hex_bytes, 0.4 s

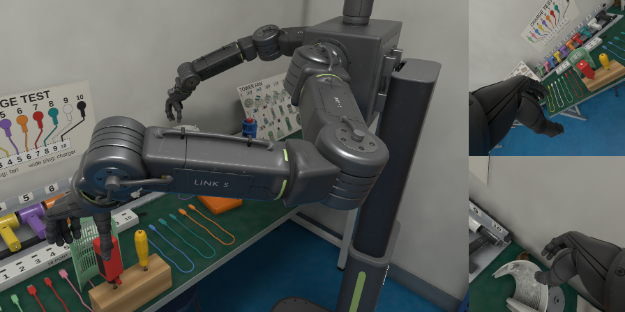R -213 544 1285, 7 100 -7, -69 10 72, 31, tips 13 18 104, 20 61 106, 5 61 106, -8 34 56, -17 33 50. L -208 378 414, -4 100 -8, 83 -1 -55, 61, tips 13 -3 104, 18 -76 106, 4 -76 106, -10 -76 102, -23 -75 91. Base. Camera 1582, 1 48 88, 100 -2 0

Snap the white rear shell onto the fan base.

8008138C08008008009E28008008008008008008008008008008008008008008007FF7FC8018008008003F0800800800800800800800800800800800800800800800800800800
